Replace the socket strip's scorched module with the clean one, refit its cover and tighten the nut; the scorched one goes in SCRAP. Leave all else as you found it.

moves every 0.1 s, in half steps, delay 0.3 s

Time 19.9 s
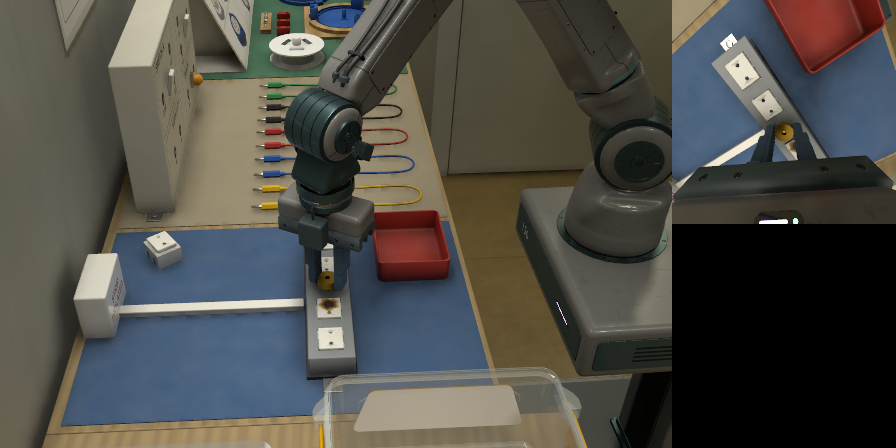C537 R494669446500600501594501466026e550568498

R498498498498386498500
R498498498498386498500
R498498498498386498500
R498498500498386500500e471534539
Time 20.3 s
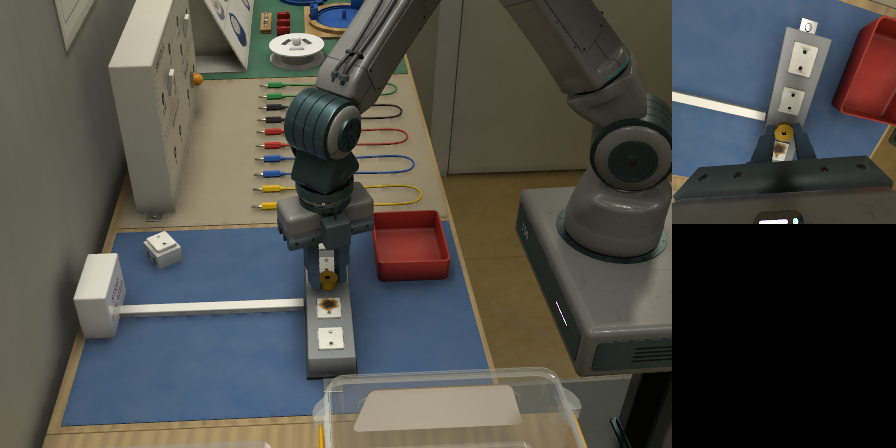C537 R494669446500600501588500547026e545572506

R498498500498388500500
R498498500498388500500
R498498500498388500500
R498498500498386498500e469544535
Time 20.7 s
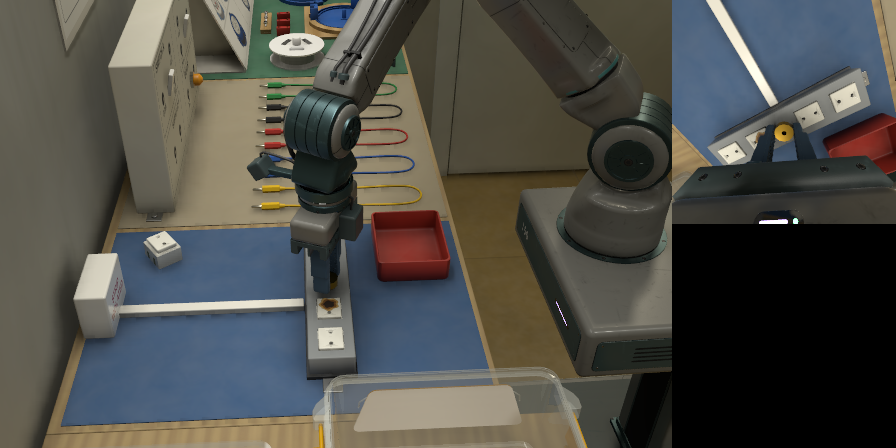C537 R494669446500600501525499597026e540578513

R498498500498386498500
R498498500498396498500
R498498500498434500500
R498498500498474500500
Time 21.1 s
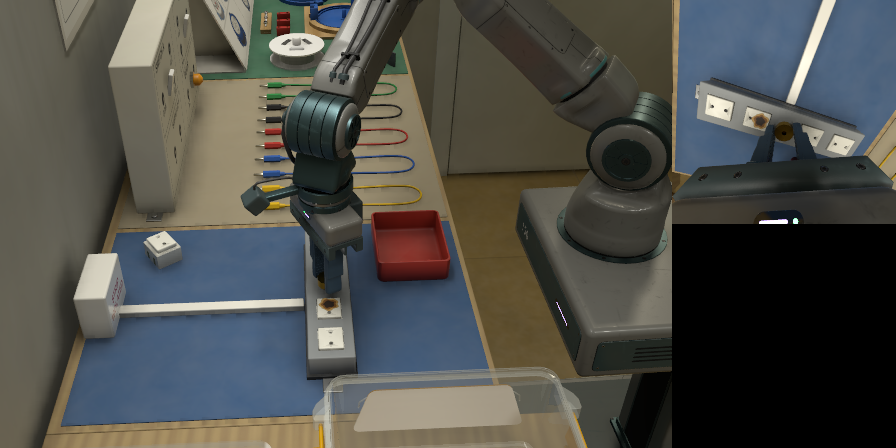C537 R494669445500600501445499583026e534586519

hold
hold
R498498500498502500511
hold
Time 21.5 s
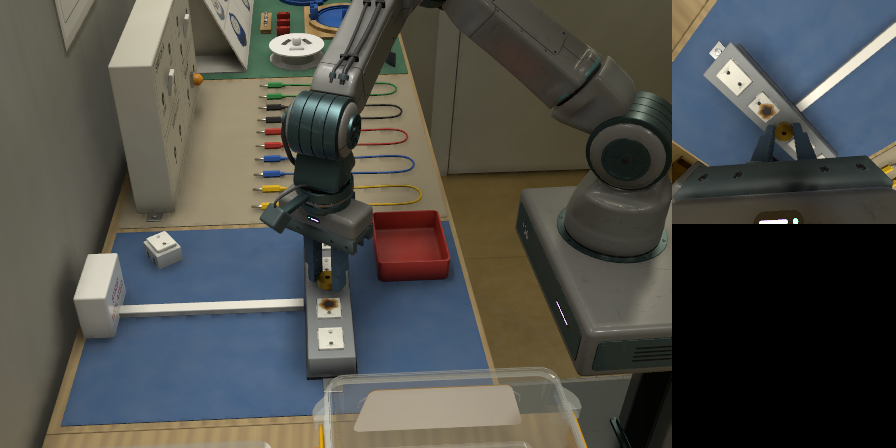C537 R494669445500600501417499555026e530591523

hold
hold
R502502500500508500500
R500502502500544500500
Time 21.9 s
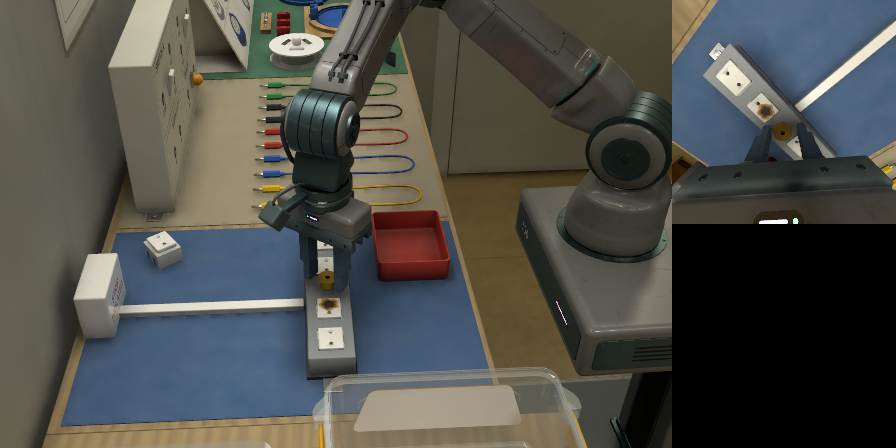C537 R494669445500600500417499556037e530591523

R500500500500584500500e516474484
R500498498500604500500
R502498500500608500500
R500498500500608500500
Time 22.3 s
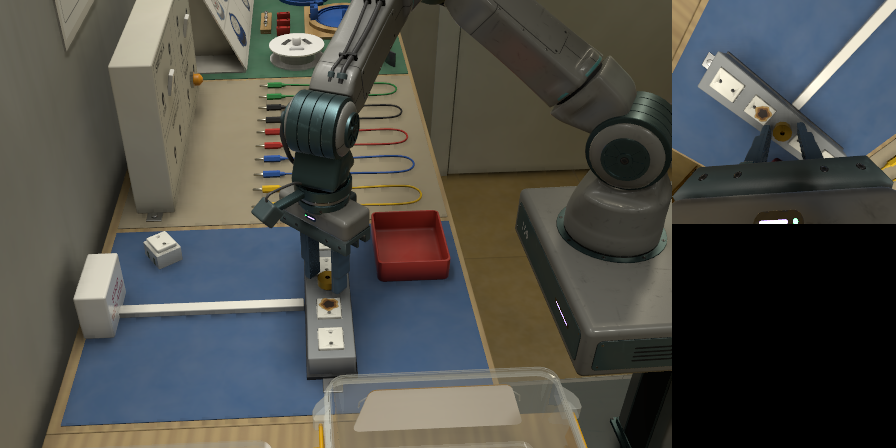C537 R494669446500600500431500572037e531590522

R500500500502608500500
R500500500502610500500
R502500500500610500500e525470471
R502498502500608500500
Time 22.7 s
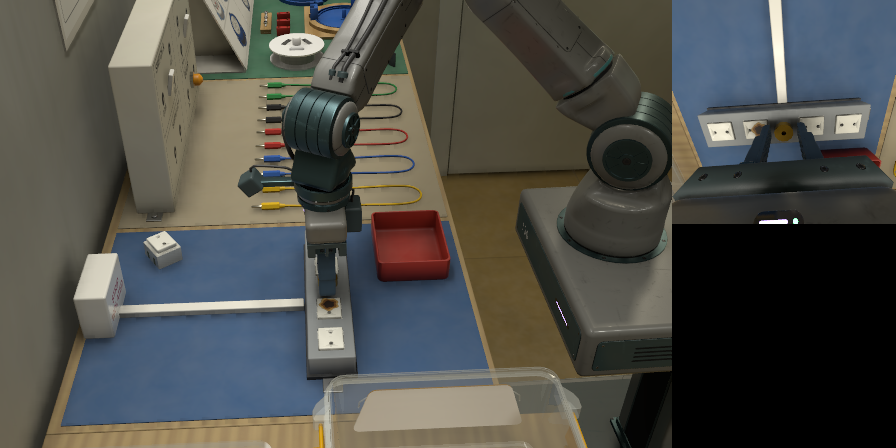C537 R494669445500600500512500599037e538580515

R500500502502608500500
R500500498502608500500
R500500498502608500500
R500500502502608500500e519482470
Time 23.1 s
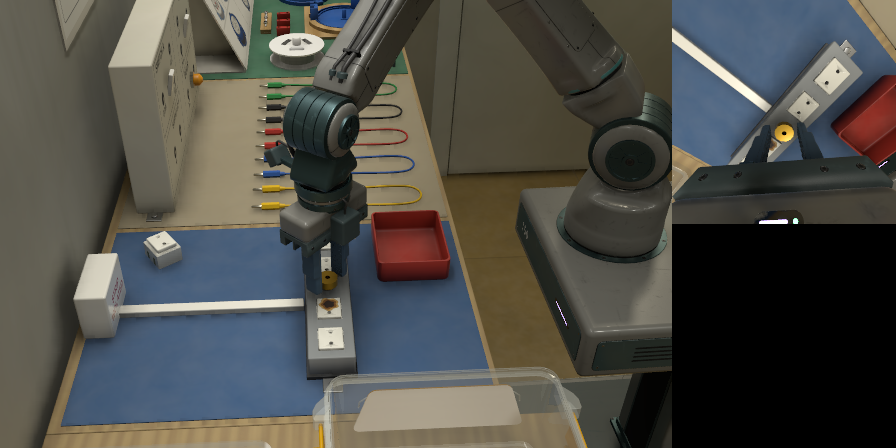C537 R494669446500600500574500568037e542575510

R500498500502608502500
R500500500500608500500
R500500500500608500500
R500500502502608500500
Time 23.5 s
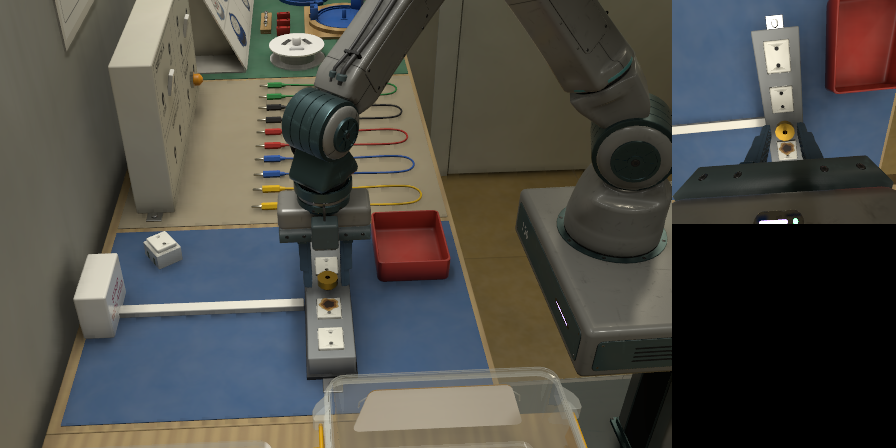C537 R494669445500600500600500495037e547571503

R502500500502608500500
R500500500502608502500e515492476
R500500500502608502500
R500500500500608500500
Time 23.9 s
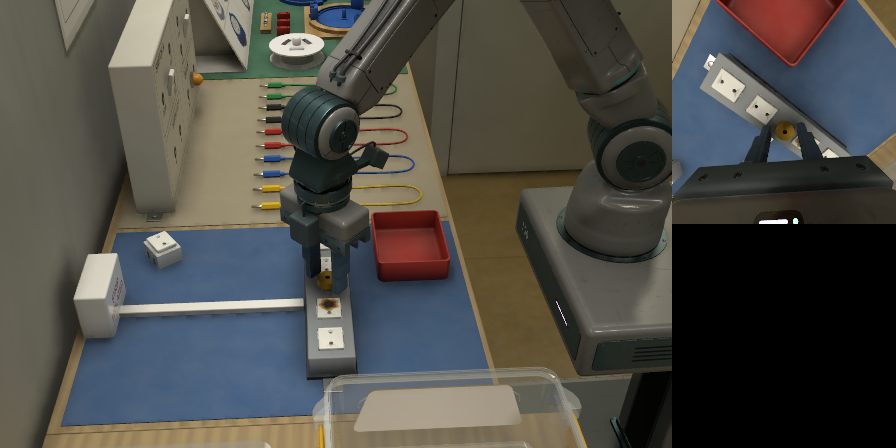C537 R494669445500600500566500425037e551568496

R500498500500608500500
R500500502502608500500
R500500500502608500500
R500500500502608502500
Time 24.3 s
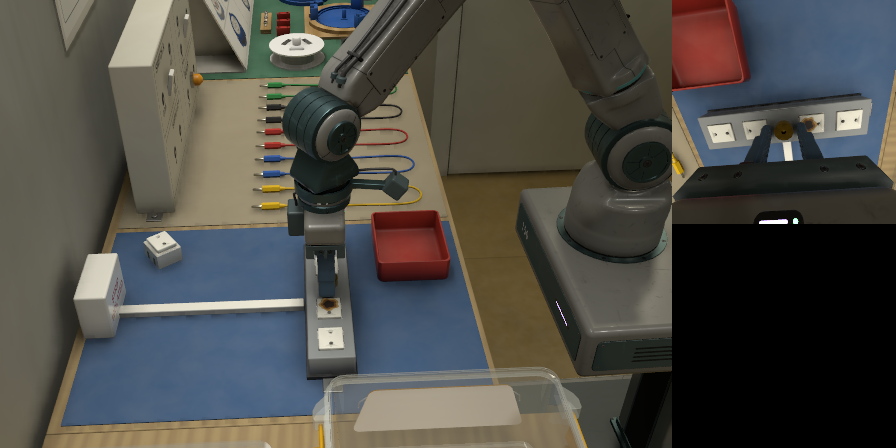C537 R494669445500600500492500400037e554566491

R500500500500608502500e510496484
R502500500500610502500
R500500502502610500500
R500500500502608500500
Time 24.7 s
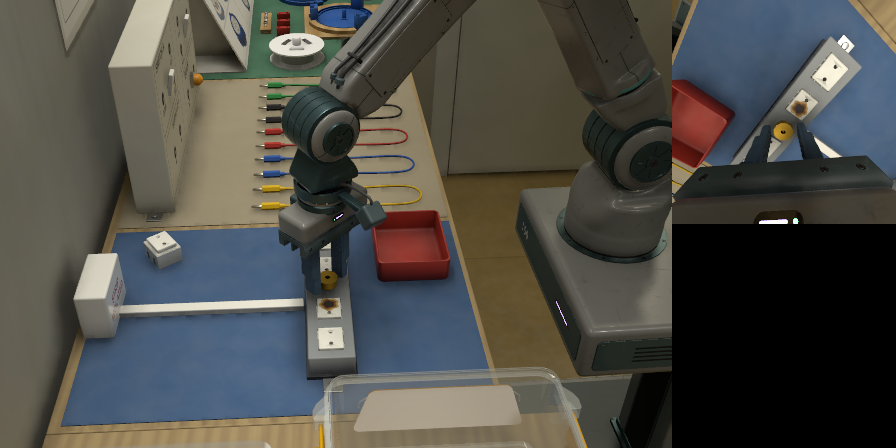C537 R494669445500600500423500436037e556565485

R500500500502608502500
R500500500502608502500
R500500500500600502500
R500500500500564500500
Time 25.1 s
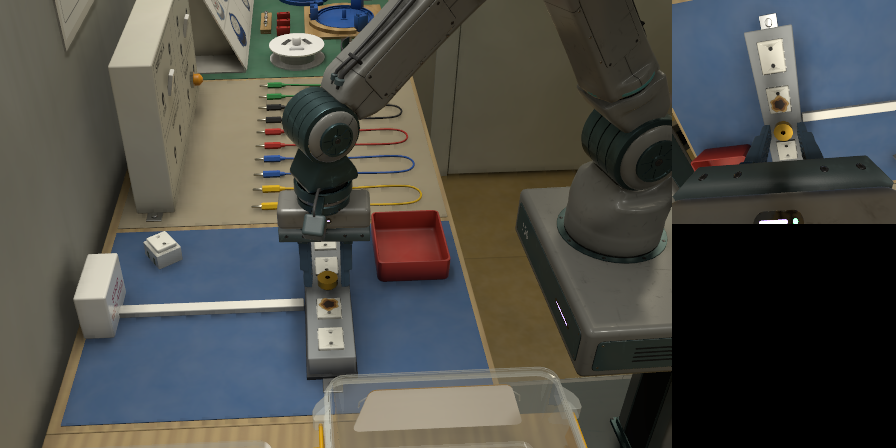C537 R494669446500600500402500520037e559564480

R500498500500524500500
hold
R500500500
R502500500500500500463
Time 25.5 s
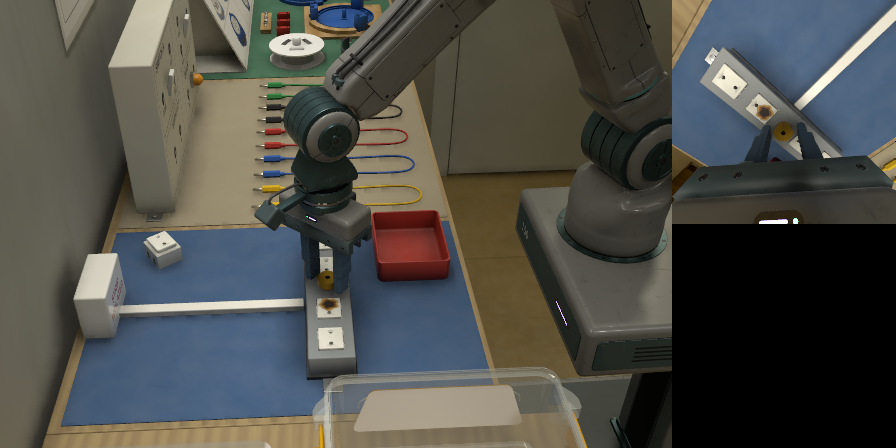C537 R494669445500600500423500564037e560564477

hold
R500500500
hold
R498500502500492500500
R500500502500456500500e494500514
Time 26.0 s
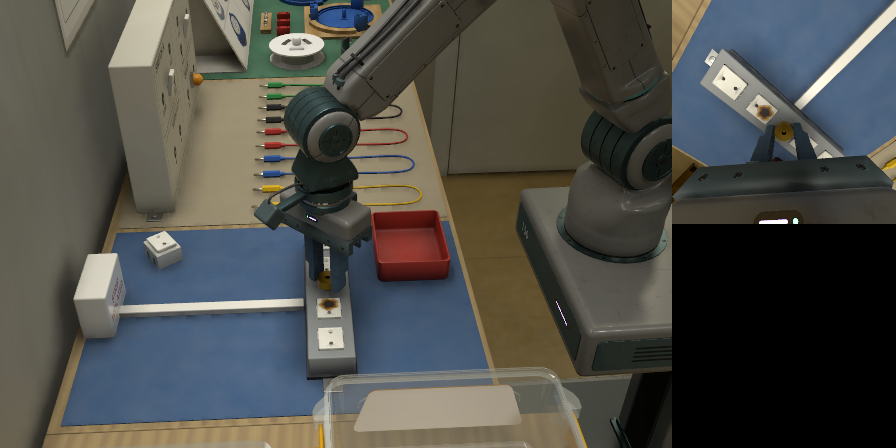C537 R494669445500600500423500564026e561564477

R500500502500416500500
R500500502498394500500
R500500502498390498500
R500500502500392498500
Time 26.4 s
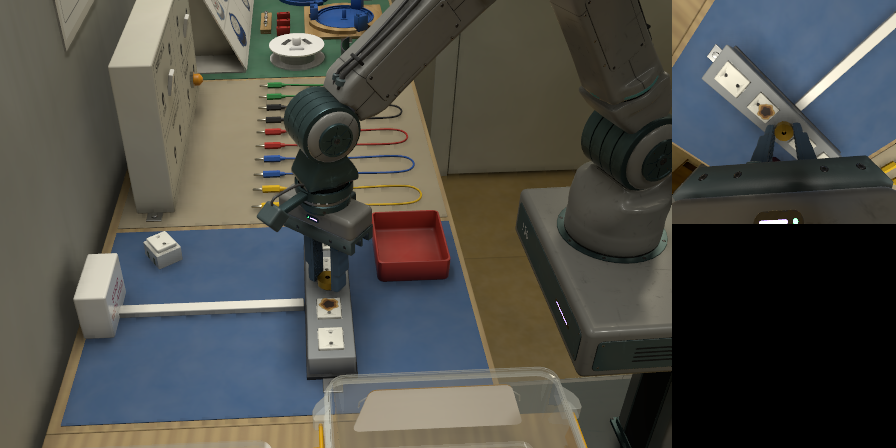C537 R494669445500600500415500553026e560564478

R500500502500392498500
R498500502498392498500
R498500502500392498500
R498500502500392498500e483506526
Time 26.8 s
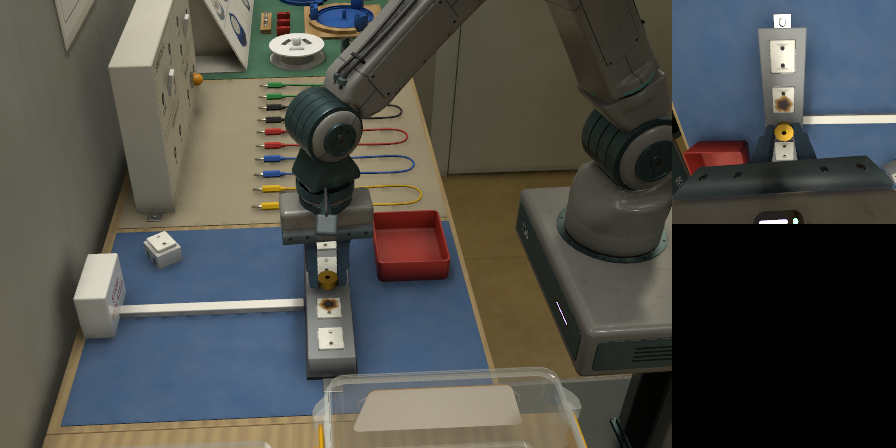C537 R494669445499600500402499478026e558564482

R498500500500390498500
R498500500500390498500
R498500500500392498500
R498500500500392498500
